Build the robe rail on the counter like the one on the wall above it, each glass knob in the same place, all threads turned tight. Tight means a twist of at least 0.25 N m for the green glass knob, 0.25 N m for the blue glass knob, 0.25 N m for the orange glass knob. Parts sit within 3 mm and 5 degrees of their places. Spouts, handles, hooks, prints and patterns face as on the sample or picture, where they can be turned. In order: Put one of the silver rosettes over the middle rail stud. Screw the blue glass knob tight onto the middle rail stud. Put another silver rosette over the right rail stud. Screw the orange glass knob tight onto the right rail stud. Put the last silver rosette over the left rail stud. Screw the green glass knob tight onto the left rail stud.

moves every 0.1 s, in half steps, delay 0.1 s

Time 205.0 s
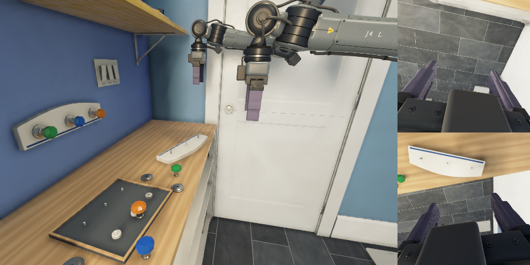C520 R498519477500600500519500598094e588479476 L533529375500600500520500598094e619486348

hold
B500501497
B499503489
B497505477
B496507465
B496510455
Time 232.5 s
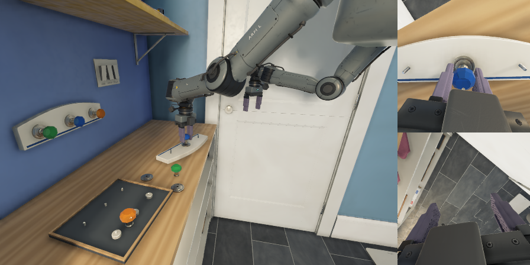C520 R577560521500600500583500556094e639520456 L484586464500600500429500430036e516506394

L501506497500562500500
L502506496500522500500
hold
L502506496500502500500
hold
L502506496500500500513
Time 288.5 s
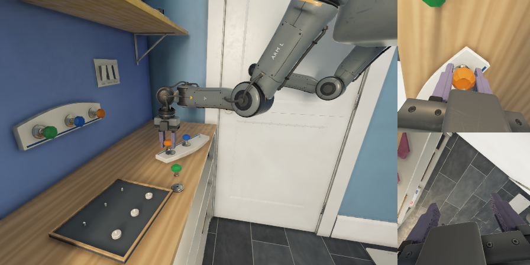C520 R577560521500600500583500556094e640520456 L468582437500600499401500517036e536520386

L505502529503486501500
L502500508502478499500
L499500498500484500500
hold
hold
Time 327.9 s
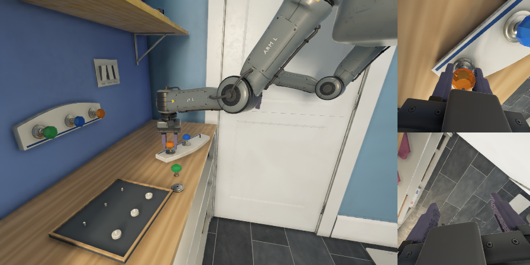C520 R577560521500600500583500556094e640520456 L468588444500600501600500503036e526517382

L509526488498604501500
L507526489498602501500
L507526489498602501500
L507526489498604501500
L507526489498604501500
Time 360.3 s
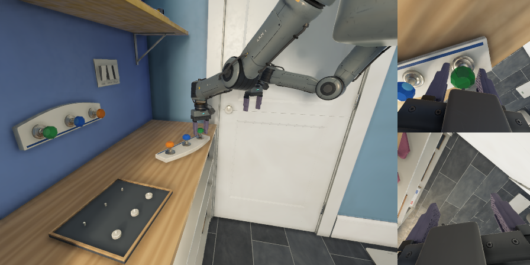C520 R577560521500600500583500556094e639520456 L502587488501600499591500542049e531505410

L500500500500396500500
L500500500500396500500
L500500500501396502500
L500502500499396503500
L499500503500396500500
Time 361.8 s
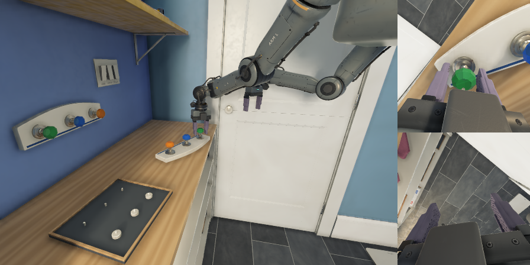C520 R577560521500600500583500556094e640520456 L502587488500600500405500469049e547502420

hold
L501500497498498501500
L500500500
hold
L500500500500502500477
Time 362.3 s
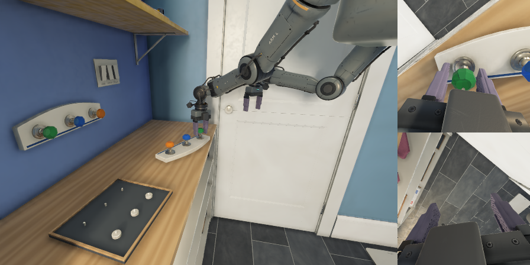C520 R577560521500600500583500556094e639520456 L502587488500600500417500445049e547500422

L498500501
L497500502500500500500
hold
hold
hold
hold
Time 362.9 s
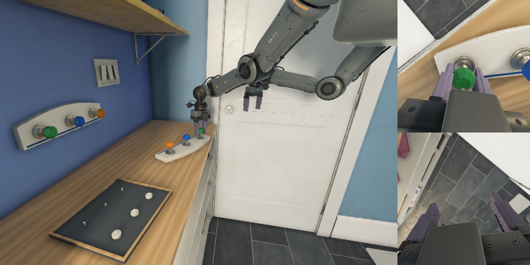C520 R577560521500600500583500556094e639520456 L502587488500600500417500445036e546499422

L500502500500544500500
L500502500500590500500
L499504498500604500500
L501506497500606500500e494532465
L501506497500606500500
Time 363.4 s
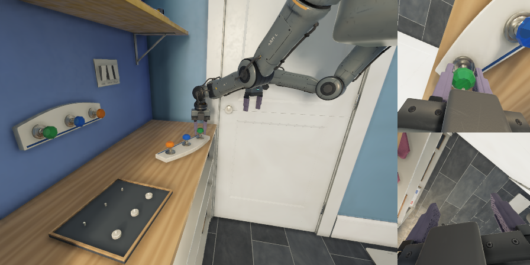C520 R577560521500600500583500556094e639520456 L502587488500600500400500495036e546503418

L501506497500606500500
L501506497500606500500
L501506497500606500500
L502506496500606500500
L502506496500606500500
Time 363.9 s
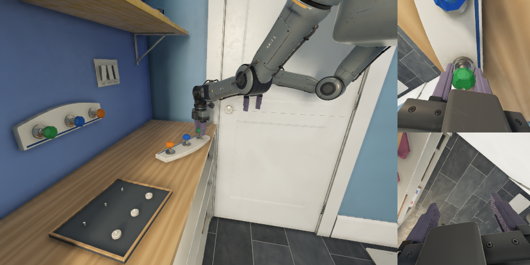C520 R577560521500600500583500556094e639520456 L502587488500600500443500582036e542509411

L502506496500606500500
L502506496500606500500
L500506496500606500500e469490497
L500506496500606500500
L500506496500606500500
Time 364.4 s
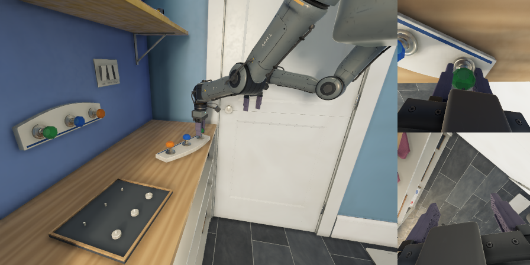C520 R577560521500600500583500556094e639520456 L502587488500600500548500588036e537508408

L500506496500606500500
L500506496500606500500
L500506496500606500500
L500506496500606500500
L500506496500606500500
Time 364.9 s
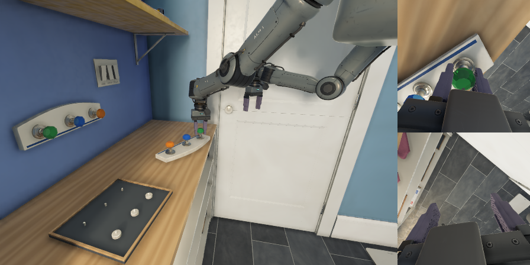C520 R577560521500600500583500556094e640519456 L502587488500600500599500516036e529502411

L500506496500604500500
L500506496500604500500
L500506496500606500500
L500506496500606500500
L500508496500606500500
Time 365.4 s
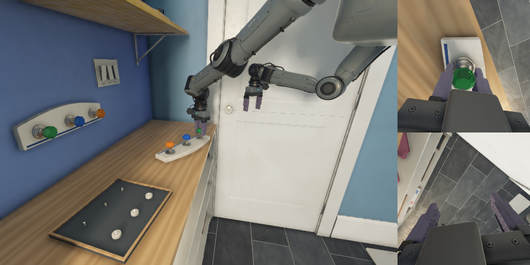C520 R577560521500600500583500556094e640519456 L502587488500600500558500418036e524494416

L500508496500606500500
L498508497500606500500
L498508497500598500500
L498506497500560500500
hold
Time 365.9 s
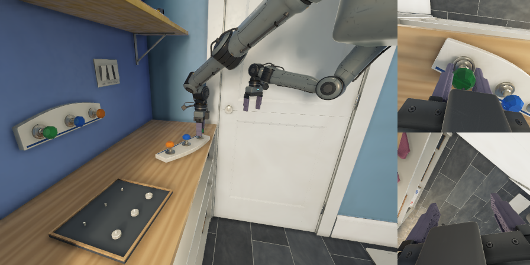C520 R577560521500600500583500556094e640519456 L502587488500600500468500405036e524487422

hold
L501506497500500500500
L501506497500500500513
hold
hold
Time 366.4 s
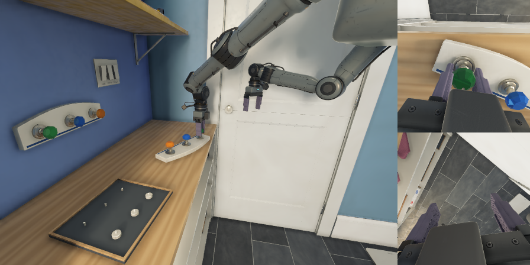C520 R577560521500600500583500556094e639519456 L502587488500600500464500407036e524487422

hold
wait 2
L498500501
hold
L500500500
hold
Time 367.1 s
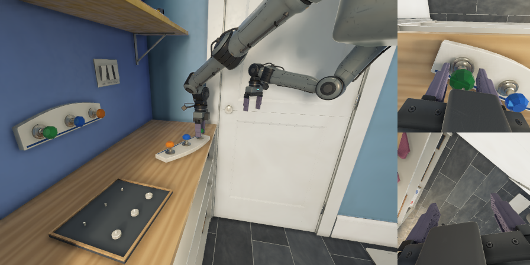C520 R577560521500600500583500556094e639519456 L502588488500600500465500406049e524487422

hold
L500498500500454500500
L500498500500410500500
L499498498500396500500
L500498500500394500500
L501498502500394500500
